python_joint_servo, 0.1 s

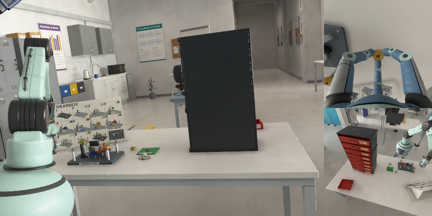R joints -56 38 100 -15 37 -25, 257 430 65, 0 0 -100, -4 100 0, 21, tips 0 -18 146, 17 10 146, -16 9 145. Torso joints 205. Base. Camera -524 -1008 472, 75 64 -16, 63 -77 -12
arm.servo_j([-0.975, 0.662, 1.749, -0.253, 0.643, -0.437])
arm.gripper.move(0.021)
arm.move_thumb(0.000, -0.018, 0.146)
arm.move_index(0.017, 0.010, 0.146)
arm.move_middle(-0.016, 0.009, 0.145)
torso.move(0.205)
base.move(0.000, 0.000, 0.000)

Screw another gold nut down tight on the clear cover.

arm.servo_j([-0.960, 0.595, 1.784, -0.240, 0.671, -0.912])
arm.gripper.move(0.005)
arm.move_thumb(0.000, -0.005, 0.140)
arm.move_index(0.000, 0.000, 0.137)
arm.move_middle(0.000, 0.000, 0.136)
